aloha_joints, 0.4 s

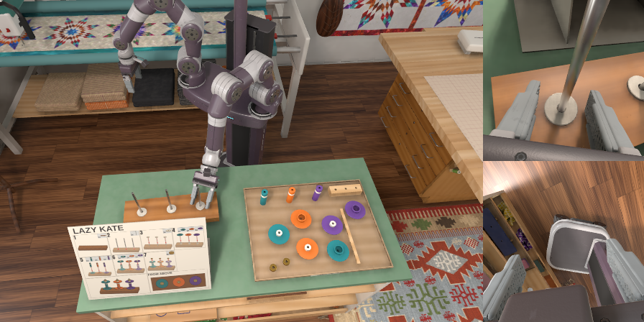R joints 58 -11 36 115 0 40 10, 205 -418 1030, 0 0 -100, -93 -38 0, 94. L joints -12 22 56 92 -151 46 -5, 534 167 911, 79 19 -58, 24 -97 1, 52. Torso joints 732. Base. Camera 993 588 2021, -53 -28 -80, -50 87 2
[-0.210, 0.379, 0.984, 1.602, -2.634, 0.798, -0.090, 0.55, 1.008, -0.185, 0.626, 2.005, -0.004, 0.693, 0.179, 1.00, 0.732, 0.000, 0.000, 0.000]

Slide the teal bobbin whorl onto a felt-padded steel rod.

[-0.209, 0.168, 0.883, 1.756, -2.543, 0.663, -0.213, 0.55, 1.008, -0.185, 0.626, 2.005, -0.004, 0.693, 0.179, 1.00, 0.732, 0.000, 0.000, -0.001]
